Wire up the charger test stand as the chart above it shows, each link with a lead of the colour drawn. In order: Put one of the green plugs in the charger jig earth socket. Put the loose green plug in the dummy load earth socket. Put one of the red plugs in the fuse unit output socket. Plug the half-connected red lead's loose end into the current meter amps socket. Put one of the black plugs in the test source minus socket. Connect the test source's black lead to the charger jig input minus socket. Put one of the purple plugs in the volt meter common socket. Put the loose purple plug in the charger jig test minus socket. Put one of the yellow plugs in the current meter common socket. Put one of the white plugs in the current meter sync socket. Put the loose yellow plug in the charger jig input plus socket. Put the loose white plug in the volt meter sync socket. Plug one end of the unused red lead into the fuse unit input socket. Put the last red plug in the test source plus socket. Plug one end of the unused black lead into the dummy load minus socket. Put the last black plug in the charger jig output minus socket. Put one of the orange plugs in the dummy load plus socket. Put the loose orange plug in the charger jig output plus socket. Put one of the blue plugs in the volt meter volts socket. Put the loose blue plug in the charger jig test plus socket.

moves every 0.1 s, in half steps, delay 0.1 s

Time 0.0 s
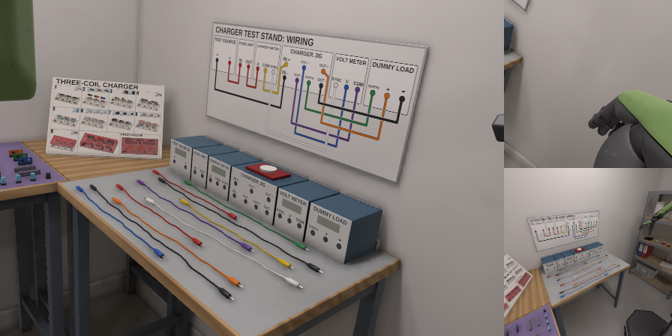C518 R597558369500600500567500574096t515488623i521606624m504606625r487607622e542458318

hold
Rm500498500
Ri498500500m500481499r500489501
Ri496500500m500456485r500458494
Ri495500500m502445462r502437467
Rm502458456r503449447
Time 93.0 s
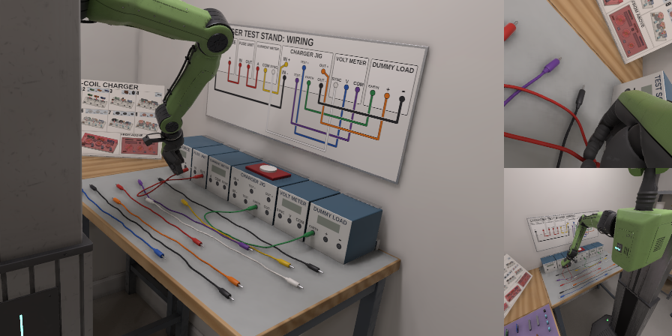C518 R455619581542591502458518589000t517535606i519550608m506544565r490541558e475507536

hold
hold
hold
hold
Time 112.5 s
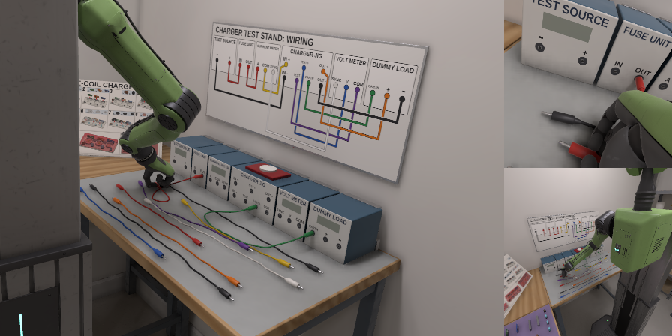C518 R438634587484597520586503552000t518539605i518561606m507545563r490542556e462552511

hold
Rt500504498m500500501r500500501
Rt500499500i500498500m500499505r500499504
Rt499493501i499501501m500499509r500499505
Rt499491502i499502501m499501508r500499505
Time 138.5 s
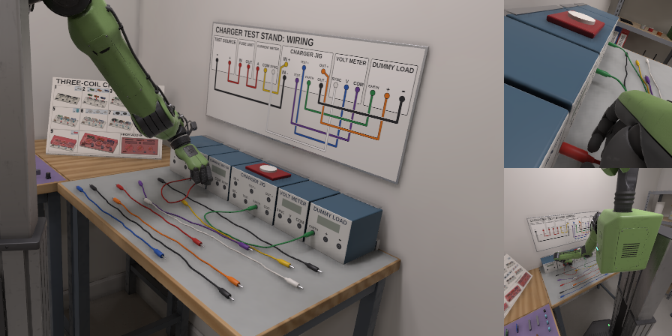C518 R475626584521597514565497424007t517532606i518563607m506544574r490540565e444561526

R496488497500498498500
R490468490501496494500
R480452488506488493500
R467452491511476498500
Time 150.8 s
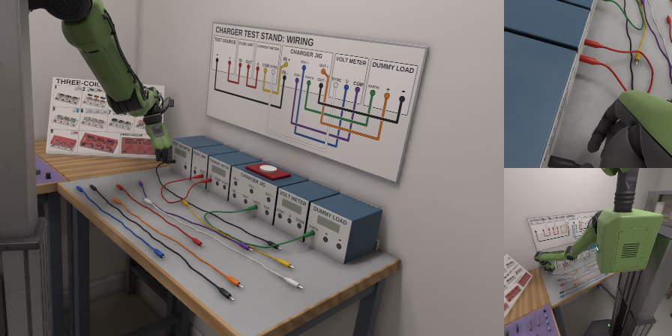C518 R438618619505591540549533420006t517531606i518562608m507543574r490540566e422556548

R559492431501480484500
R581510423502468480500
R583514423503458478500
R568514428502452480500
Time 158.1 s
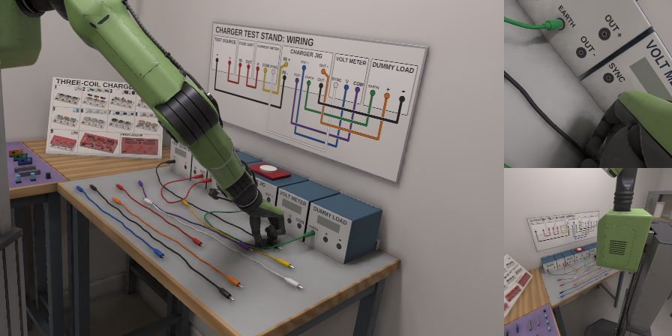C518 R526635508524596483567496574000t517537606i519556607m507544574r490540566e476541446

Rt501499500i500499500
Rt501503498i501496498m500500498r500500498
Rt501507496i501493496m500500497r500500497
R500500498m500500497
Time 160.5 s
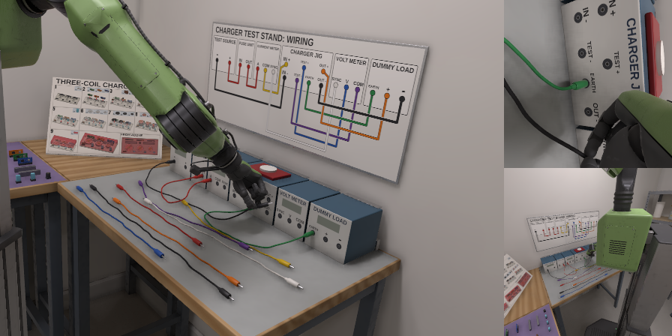C518 R515616525554573458538523589000t518537606i520554608m507544565r490541558e473549455

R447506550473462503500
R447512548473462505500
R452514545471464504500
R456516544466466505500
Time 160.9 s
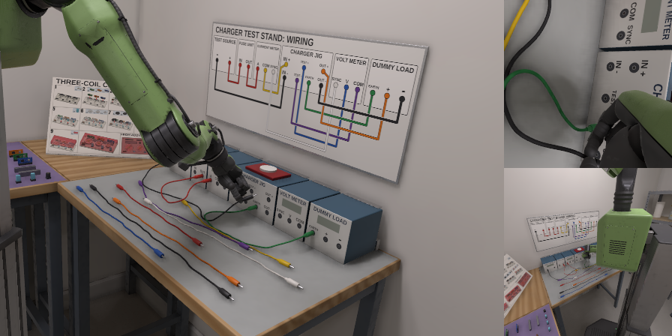C518 R505618535563566459514542590000t518537606i520554608m507544565r490541558e465559463

R459516542462468506500
R458516544459470510500
R458516544456470513500
R455516548458470518500
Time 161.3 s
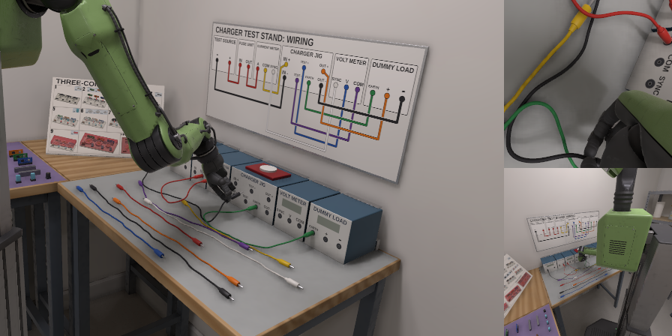C518 R497621544568559456492566575000t518537606i520553608m507544565r490541558e455567478

R459516549459470520500t500504499i500496498r500501499
R469520549467474520500m500501499
R484524546476480516500t501505498i501495497m500501498
R499522536487488512500t501506497i501494496r499501499
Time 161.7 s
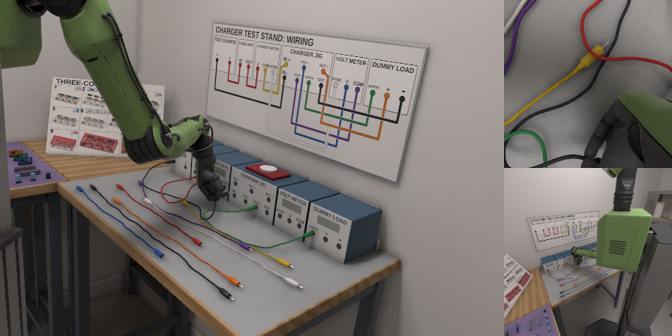C518 R491625553569557455470579554000t517538606i519553608m507545564r490542557e449568496

R509516526495494505500t501504499i501496498m499500500
R507510514m500499502r500500501
R503504507m500499503
Rm500500502
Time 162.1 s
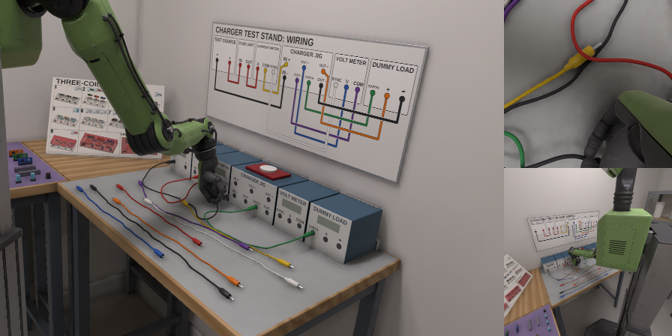C518 R493627557569558456467579551000t517538606i519554608m507544565r490542558e448566501

hold
Rm500500499
R500500498498508502500
R502500498495516503500
R502498500495522503500
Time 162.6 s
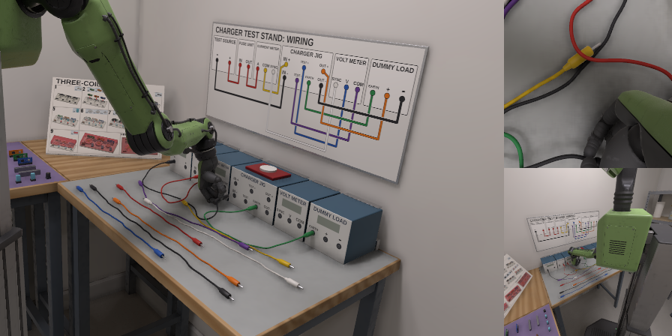C518 R493627557567558453468580551000t517538606i520554609m506544565r490542558e449565503

R500498502495522503500
R498498502498518502500
R498498502498514502500
R498498500
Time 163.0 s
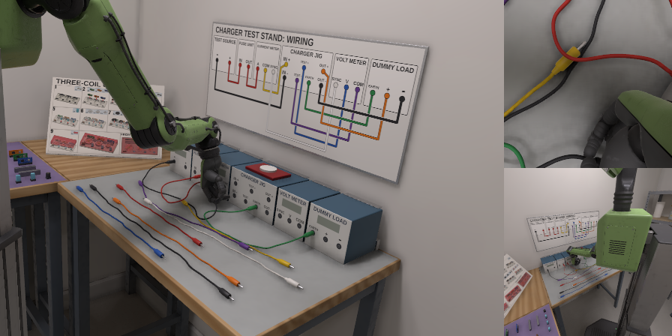C518 R492627557559557443474580553000t517538606i520554609m506544565r490542558e449563508

hold
hold
hold
R489490492502502498500
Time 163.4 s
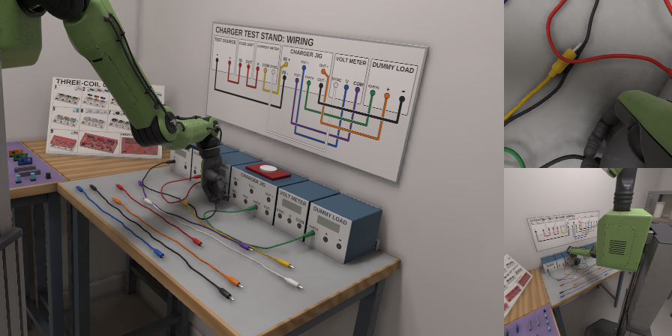C518 R492627557557557441475581553000t517538606i520554609m506544565r490542558e449563508

R481478484505504495500
R485456485515508489500
R496434489522512484500
R504424489531518480500t501504498i500495497
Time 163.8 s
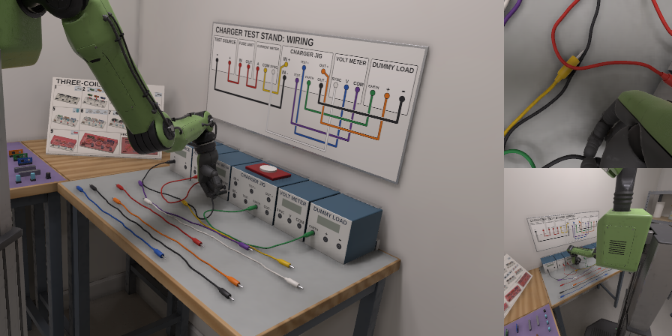C518 R489619554558559444483577562000t517538606i520554609m506544565r490542558e450566499

R510434482535520479500
R509480455537518479500
R508524430536514483500m500500501
R511546417535510487500r500499501
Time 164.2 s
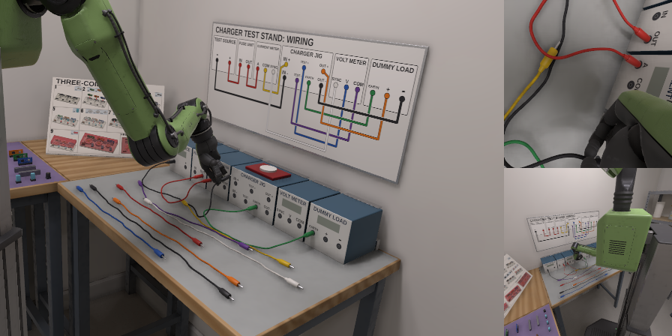C518 R491614546560564452501559581000t517538606i519554608m507544565r490542558e454567479

R515538426537506491500m500500502
R514516452536502495500m500500501
R510492480531498496500t501503498
R505486497519498498500m500500499r500501499
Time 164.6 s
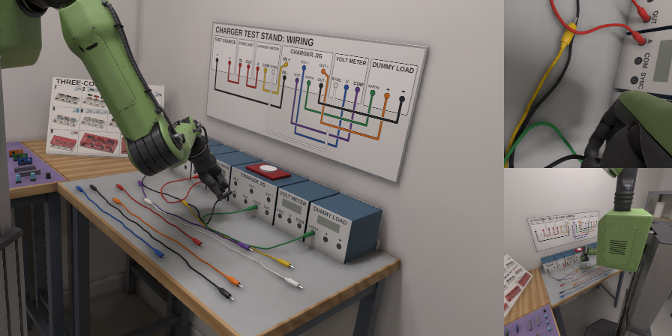C518 R494617536562571468505537593000t517538606i519553608m507544567r490541559e461561458

hold
hold
R500500500500500500500
hold
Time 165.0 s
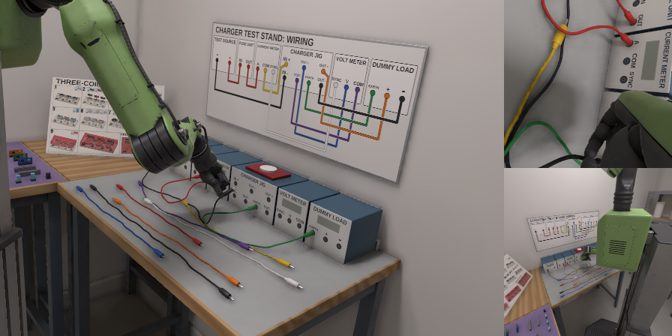C518 R494617536563572470505535594000t517538606i519553608m507544566r490542558e462559457

B500500501
B500500511
B500500528
R497500504 B500500546
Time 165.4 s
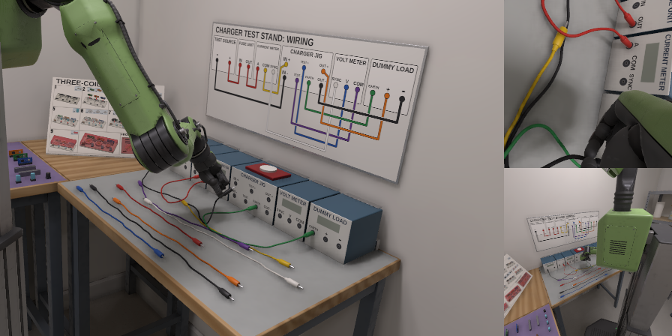C518 R492617540563572472502534594000t517538606i519553608m507544566r490542558e462559460

B500500552
B500500546
B500500528
hold
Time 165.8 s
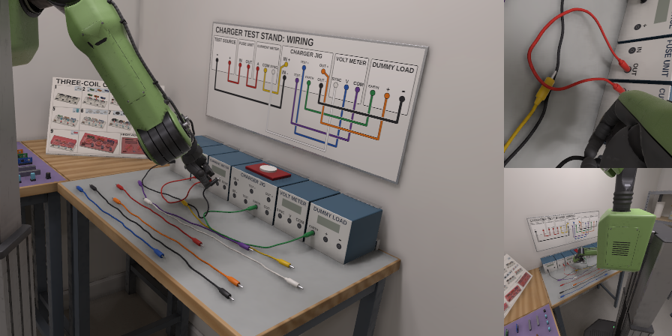C518 R481617556566572480490535593000t517538606i519553608m507544566r490542558e462560472

R503500496
hold
hold
hold
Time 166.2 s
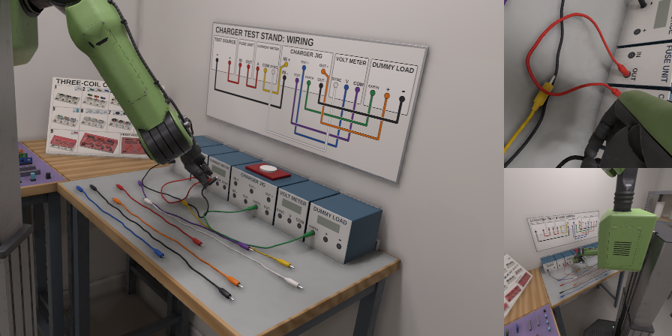C518 R482617555566572480490535593000t517538606i519553608m507544566r490542558e462560472

hold
R518502492510498500500
R538504483520496502500
R548510475525492507500t501504498
